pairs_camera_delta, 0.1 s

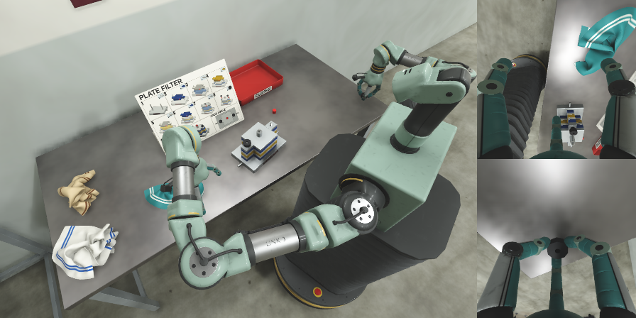R 642 -323 1255, 4 57 82, 46 -74 49, 26, tips 0 -20 146, 19 11 146, -18 11 146. L -128 94 798, 5 57 82, -95 -22 21, 142, tips 0 82 147, 71 -41 147, -71 -41 147. Base. Camera 913, -5 -57 -82

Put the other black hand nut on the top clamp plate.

R: position x=-6 y=-23 z=-36 rotation rx=+0.2 ry=+0.0 rz=-1.2 grip=-15 thumb thumb_x=+0 thumb_y=+14 thumb_z=-7 index index_x=-19 index_y=-12 index_z=-11 middle middle_x=+19 middle_y=-11 middle_z=-10 | L: position x=+0 y=+0 z=+0 rotation rx=+0.1 ry=+0.0 rz=+0.0 | base forward=+0 left=+0 turn_left=+0.0
